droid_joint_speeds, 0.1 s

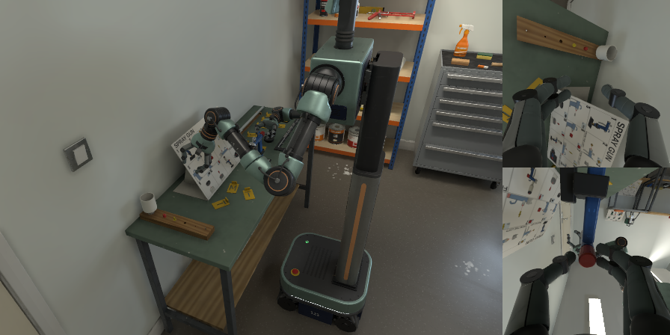R joints 1 13 78 103 -92 161, 415 -99 165, 1 100 0, -99 1 -15, 30, tips 0 -24 146, 12 22 147, -12 23 147. L joints 7 40 122 27 -97 -152, 511 391 263, 48 17 -86, 85 15 50, 45, tips 0 32 145, 12 -31 146, -12 -31 146. Torso joints 792. Base. Camera -146 1271 979, 34 -75 -57, -92 -40 -3

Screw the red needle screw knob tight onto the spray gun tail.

[-0.02, 0.01, 0.02, 0.03, 0.00, -2.01, 0.74, 0.000, 0.000, 0.000, 0.000, 0.000, 0.000, 0.000, 0.000, 0.000, 0.00, 0.01, 0.00, 0.00, 0.00, 0.00, 0.64, 0.000, 0.000, 0.000, 0.000, 0.000, 0.000, 0.000, 0.000, 0.000, 0.000, 0.000, 0.000, 0.00]
